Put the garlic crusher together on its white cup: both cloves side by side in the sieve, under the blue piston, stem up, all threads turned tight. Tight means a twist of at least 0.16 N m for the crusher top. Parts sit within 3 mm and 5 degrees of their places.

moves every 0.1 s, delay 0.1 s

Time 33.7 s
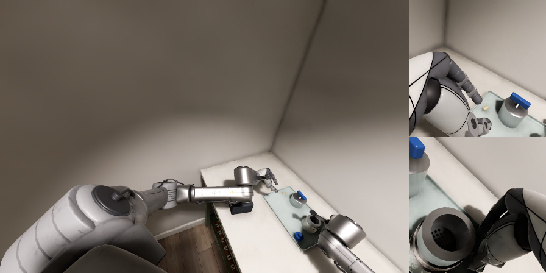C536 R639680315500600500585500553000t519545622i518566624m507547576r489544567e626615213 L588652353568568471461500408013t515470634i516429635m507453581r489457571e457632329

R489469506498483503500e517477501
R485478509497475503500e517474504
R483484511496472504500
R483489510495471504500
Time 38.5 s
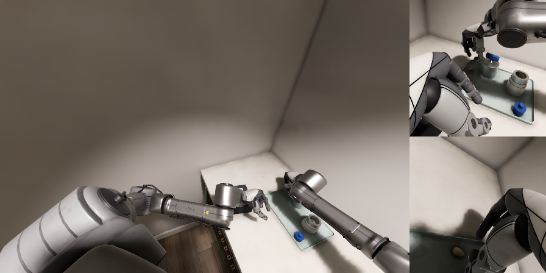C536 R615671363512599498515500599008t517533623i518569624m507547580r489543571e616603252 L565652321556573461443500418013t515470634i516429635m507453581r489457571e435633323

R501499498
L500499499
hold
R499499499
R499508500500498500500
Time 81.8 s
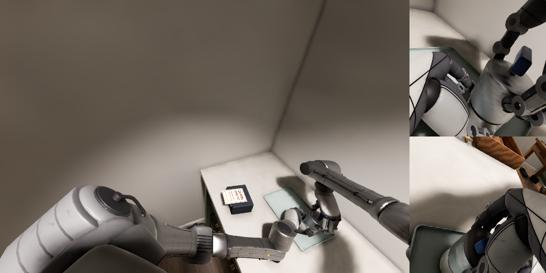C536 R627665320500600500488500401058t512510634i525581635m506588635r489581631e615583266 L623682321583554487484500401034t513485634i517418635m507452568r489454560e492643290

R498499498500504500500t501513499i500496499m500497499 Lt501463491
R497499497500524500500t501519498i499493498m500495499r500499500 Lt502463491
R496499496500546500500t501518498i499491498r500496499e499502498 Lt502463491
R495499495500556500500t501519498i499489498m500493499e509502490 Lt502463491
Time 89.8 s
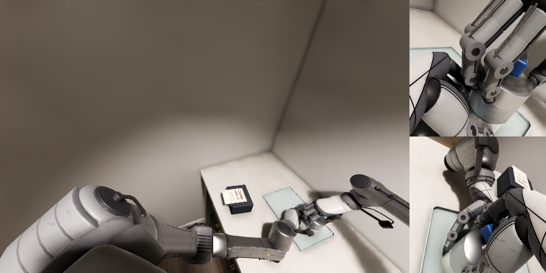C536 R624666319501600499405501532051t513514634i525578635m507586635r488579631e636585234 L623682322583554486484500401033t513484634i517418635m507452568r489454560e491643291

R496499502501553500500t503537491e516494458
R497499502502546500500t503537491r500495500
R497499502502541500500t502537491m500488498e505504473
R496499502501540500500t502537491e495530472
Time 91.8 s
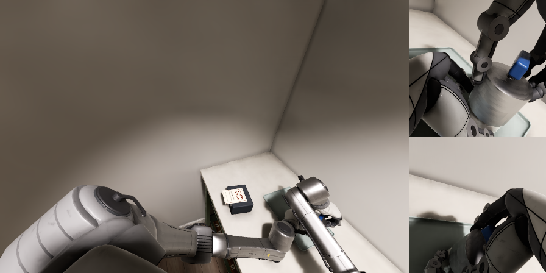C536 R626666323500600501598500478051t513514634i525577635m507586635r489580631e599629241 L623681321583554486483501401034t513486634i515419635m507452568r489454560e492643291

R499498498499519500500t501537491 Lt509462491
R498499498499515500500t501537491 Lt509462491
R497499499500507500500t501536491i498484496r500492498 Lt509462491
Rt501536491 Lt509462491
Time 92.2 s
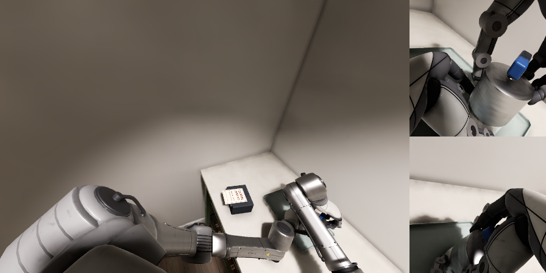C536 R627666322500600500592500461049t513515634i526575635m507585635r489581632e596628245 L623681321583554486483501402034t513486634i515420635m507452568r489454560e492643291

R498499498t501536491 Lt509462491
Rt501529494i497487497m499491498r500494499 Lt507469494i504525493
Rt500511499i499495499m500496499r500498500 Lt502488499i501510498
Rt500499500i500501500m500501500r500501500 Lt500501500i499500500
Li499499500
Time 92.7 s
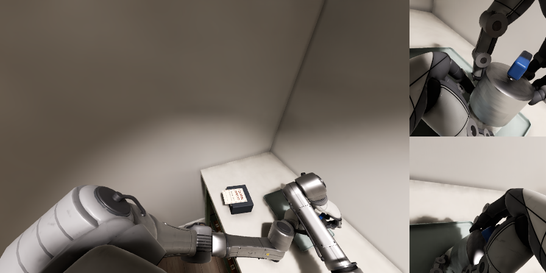C536 R627666322500600500592500460051t512513634i526576635m507586635r489582632e595628245 L623681322583554486483501402036t512488634i515419635m507452568r489454560e492643291

Ri500501500m500501500r500501500
Rt500499500 Lt500499500i500499500
Rt500498500i500502500m500502500r500502500 Lt500501500i500497500
Rt499496500i499508500m500506500r500507500 Lt500503500i501493500m500501503r500501503
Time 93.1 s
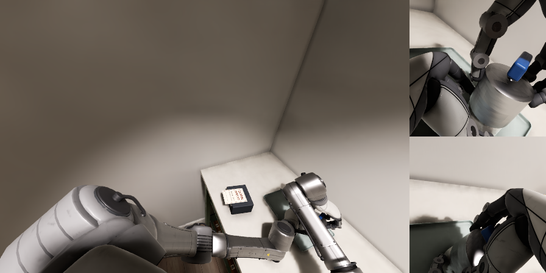C536 R627666322500600500591500460055t512512634i527579635m507588635r489584632e595628245 L623681322583554486484500401039t512490634i515417635m507452568r489454560e492643291

Rt499495500i499516500m499509500r500509500 Lt499505499i501490500m500501506r500502506
Rt499494500i498519499m499510500r499510500 Lt499506500i501489501m500500506r501503507
Rt499494500i499513500m499510500r499510500 Lt499504500m500500507r500501507
Ri499505500m500506500 Lt500501500m500500506
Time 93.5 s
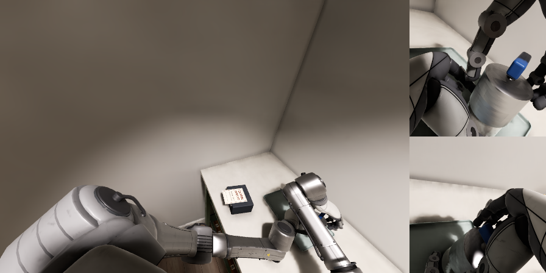C536 R627666322500600500591500459077t511505634i525598635m506600635r489596632e595628245 L623681322583554487484500401051t511496634i516405636m507453575r489457568e492643291

Rm500501500 Lt500499500r500500503
Lm500500502
R499497500m500497500 L498498499r500500501
R499486501e474507511 L490492501e490501514
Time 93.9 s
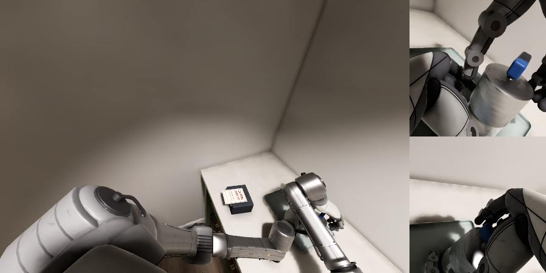C536 R627666322500600500591500459080t511503634i525599635m506600635r488599632e595628245 L623681322583554487484500401050t511495634i516404636m507453580r489457571e492643291

R499473500e455511519 L480487503e478503521
R497462499e451505525 L474484504e474504517
R497453499e456495530 L475484503
R498458498e467490528 L485489502
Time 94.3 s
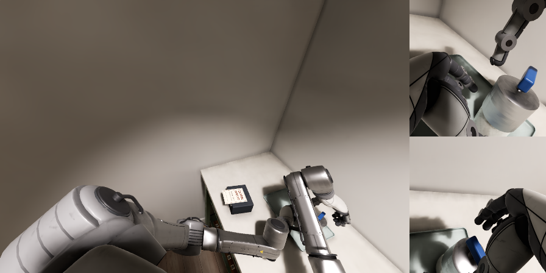C536 R627650322499600501591501459080t511503634i525599635m506599635r488599632e576630255 L614675323583554487484500401050t511495634i516404636m507453580r489456571e482645297

R499466498e478489523
R500480499e488491514
R500492499
L499499499
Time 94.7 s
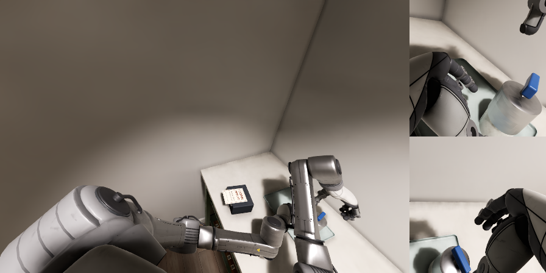C536 R627641322500600500591501459080t511503634i525599635m506599635r488599632e569628261 L613675323583554487484500401050t511495634i516404636m507453580r489456571e480645298

hold
R499498499 L498498499
R499490499e497495507 L490493501
R499481500e493491513 L481487502
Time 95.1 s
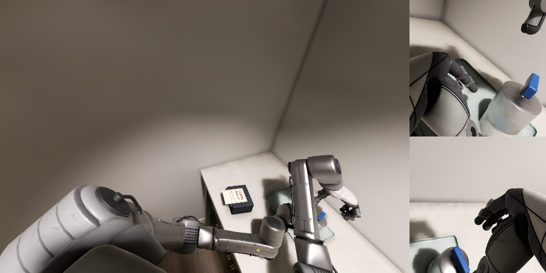C536 R627640322500600500591500459080t511503634i525599635m506599635r488599632e569627262 L611674324583554487484500401050t511495634i516404636m507453580r489456571e478645298

R498477500e491489515 L476484503
R498477499e492489514 L477484503
R499485499e496492509 L485490502
L495496500
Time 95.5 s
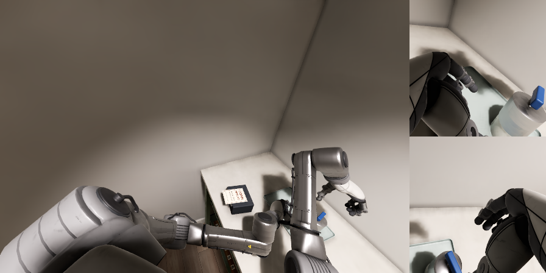C536 R627631322500600500591500459080t511503634i525599635m506599635r488599632e566623266 L603668325583554487484500401050t511495634i516404636m507453580r489456571e470646301

hold
hold
hold
hold
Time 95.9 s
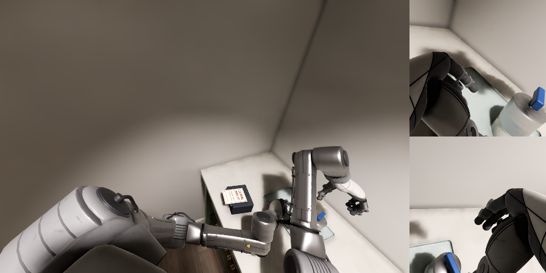C536 R627631322500600500591500459080t511503634i525599635m506599635r488599632e565623266 L602668325583554487484500401050t511495634i516404636m507453580r489456571e469646302

hold
R499499499
hold
hold
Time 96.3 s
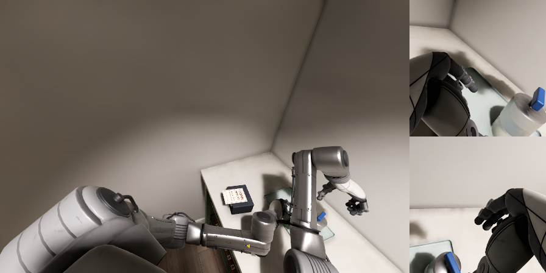C536 R627631322500600500591500459080t511503634i525599635m506599635r488599632e565623266 L602668325583554487484500401050t511495634i516404636m507453580r489456571e469646302

hold
hold
hold
hold
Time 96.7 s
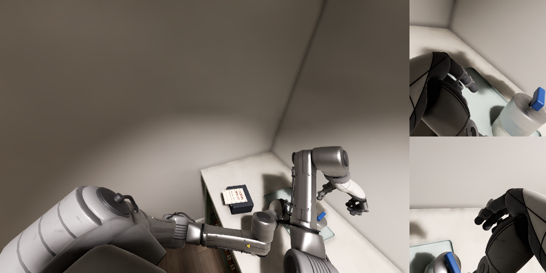C536 R627631322500600500591500459080t511503634i525599635m506599635r488599632e565623266 L602668325583554487484500401050t511495634i516404636m507453580r489456571e469646302

hold
hold
hold
hold
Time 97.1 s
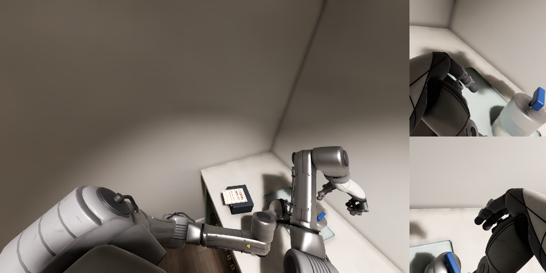C536 R627631322500600500591500459080t511503634i525599635m506599635r488599632e565623266 L602668325583554487484500401050t511495634i516404636m507453580r489456571e469646302

done
